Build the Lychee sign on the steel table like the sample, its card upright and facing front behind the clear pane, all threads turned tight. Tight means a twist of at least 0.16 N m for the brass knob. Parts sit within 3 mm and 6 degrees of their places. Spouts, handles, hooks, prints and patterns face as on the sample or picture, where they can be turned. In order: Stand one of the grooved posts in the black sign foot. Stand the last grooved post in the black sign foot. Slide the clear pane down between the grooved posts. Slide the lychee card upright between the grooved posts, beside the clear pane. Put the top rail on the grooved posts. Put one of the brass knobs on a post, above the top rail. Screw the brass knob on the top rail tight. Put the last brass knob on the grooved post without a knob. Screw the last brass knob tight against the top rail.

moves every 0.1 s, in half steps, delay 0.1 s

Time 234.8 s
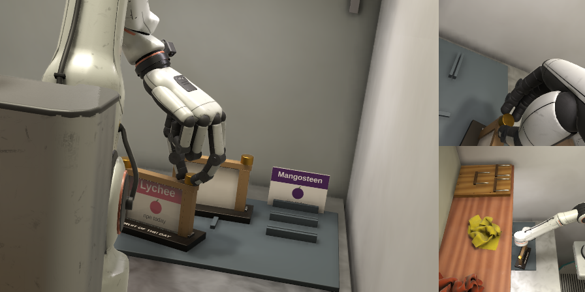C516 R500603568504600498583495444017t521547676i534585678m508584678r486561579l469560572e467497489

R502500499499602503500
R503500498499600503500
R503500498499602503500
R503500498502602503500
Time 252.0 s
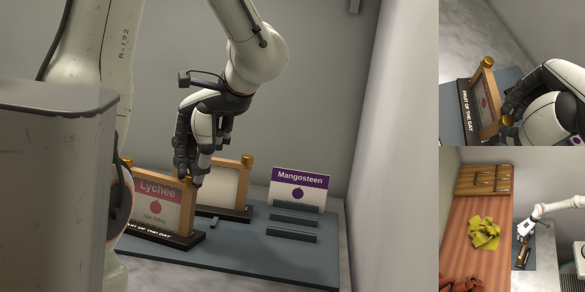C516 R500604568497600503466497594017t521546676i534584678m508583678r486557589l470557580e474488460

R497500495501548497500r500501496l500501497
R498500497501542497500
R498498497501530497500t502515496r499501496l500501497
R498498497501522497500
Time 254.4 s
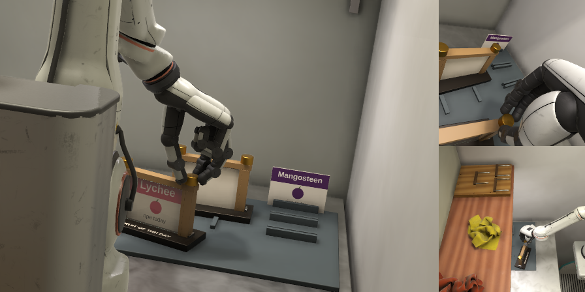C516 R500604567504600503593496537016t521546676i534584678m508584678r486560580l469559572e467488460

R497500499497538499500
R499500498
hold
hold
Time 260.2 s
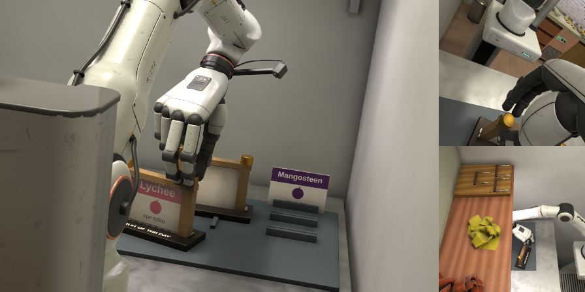C516 R500604568498600496451495413032t520540677i534593678m509593678r487555588l470554580e485513507

R501492497500464500500r500500503l501500503
R499494498500426500500r499501502
R495494499500406500500t501500500l500501502
R496494498499402498500r499501502
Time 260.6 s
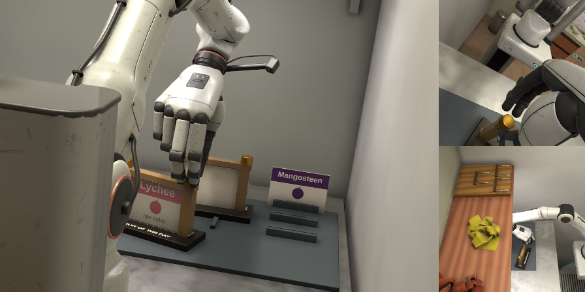C516 R500603568498600496477496403032t521540677i534593678m509593678r486556592l470555583e481512507

R498494497498404497500r500501502
R499494498499404498500
R499494498501404497500
R498494497501402497500
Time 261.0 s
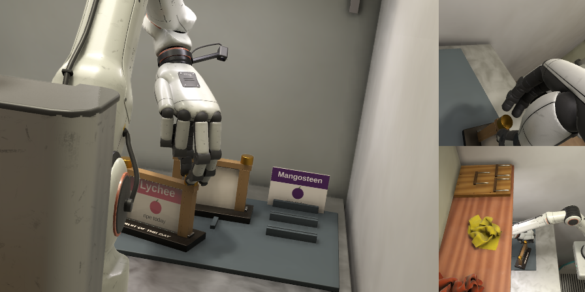C516 R500603568501600496548496412032t521540677i534593678m509593678r486557594l469555584e471504500

R498492497501406497500
R498492497501404497500
R500494496502404499500
R500494496502410499500
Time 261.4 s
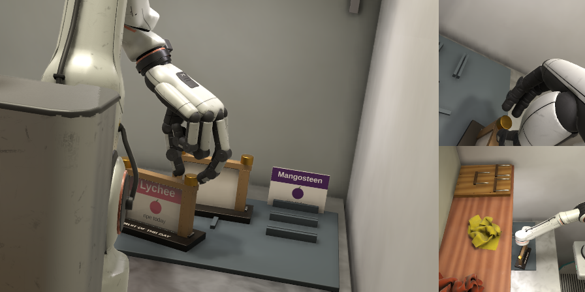C516 R500602567504600498595496468032t521540677i534593678m509593678r486557594l470555585e466494482

R500486496502440499500
R498478497502474499500
R502470499500488500500
R505458497497484499500
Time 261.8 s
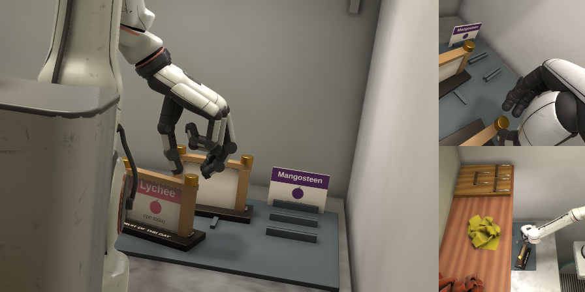C516 R500599567504600500599496513032t521540677i534593678m509593678r486557594l470555585e466489466

R514446492495476499500
R524438486495470499500
R538440478495468499500
R545448471495468499500
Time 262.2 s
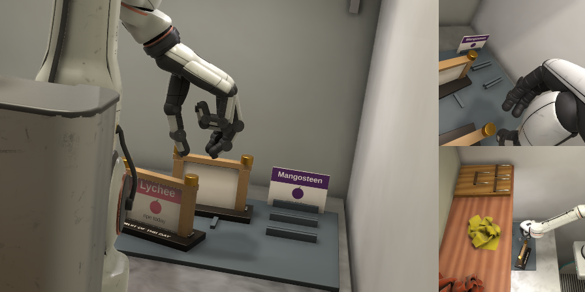C516 R503589566505600497595496530032t521540677i534593678m509593678r486557594l470555585e467487457

R552456467495468496500
R557464466495468496500
R558472465495470496500
R557474466497470495500
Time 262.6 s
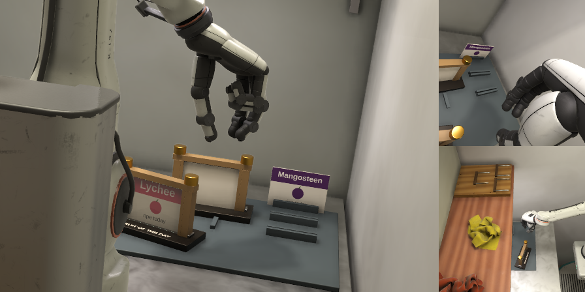C516 R514579559508600494585496553032t521540677i534593678m509593678r486557594l470555585e466487443

R549478469497474495500
R542480473497478495500
R531488482498484497500
R521492488499490498500
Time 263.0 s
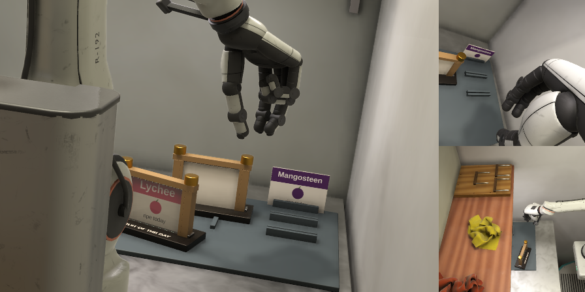C516 R525574553512599493572496570032t521540677i534593678m509593678r486557594l470555585e463487436

hold
hold
R499500498
hold
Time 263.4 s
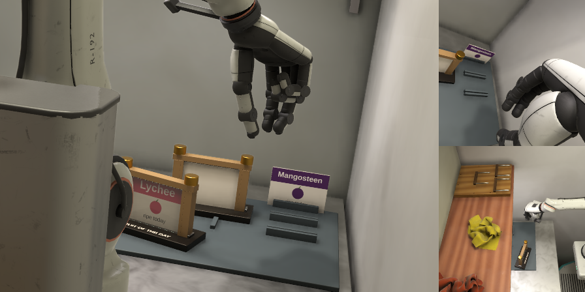C516 R528573551513599494568496573032t521540677i534593678m509593678r486557594l470555585e462487435

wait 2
R500500500
R498500501
hold
R500500500
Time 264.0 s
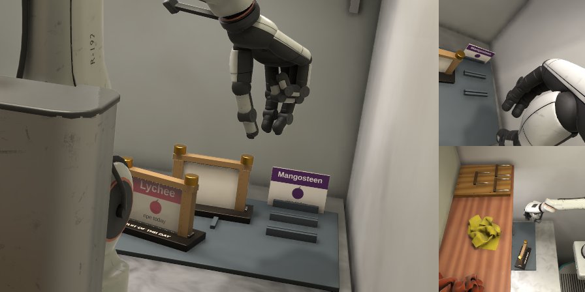C516 R527573551513599494569496573032t521540677i534593678m509593678r486557594l470555585e462487435

hold
hold
hold
hold
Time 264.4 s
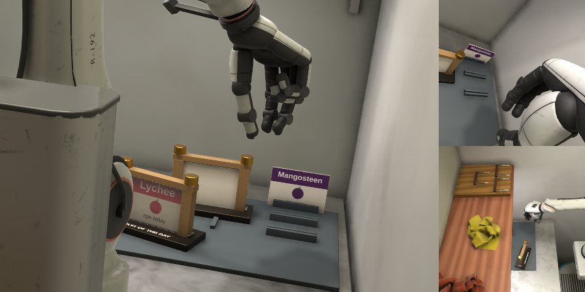C516 R528574551513599494569496573032t521540677i534593678m509593678r486557594l470555585e462487435

hold
hold
hold
hold
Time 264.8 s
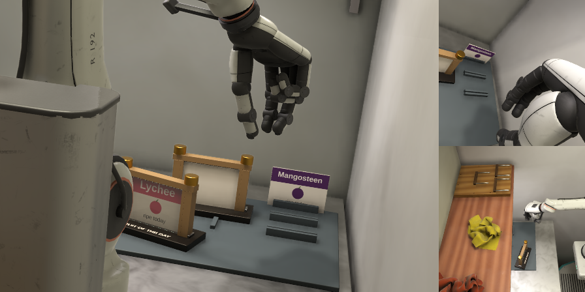C516 R528574551513599494569496573032t521540677i534593678m509593678r486557594l470555585e462487435

done
